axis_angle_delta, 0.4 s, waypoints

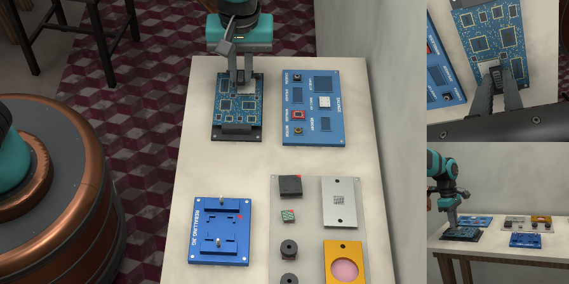R 623 222 55, 0 0 -100, -90 -43 0, 14. Camera 990 -457 799, -34 54 -77, 87 49 -5

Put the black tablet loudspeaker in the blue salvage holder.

position: 8.5 3.1 -1.0; rotation: 0.19 -0.98 -0.01 0.1; gripper: 0.0
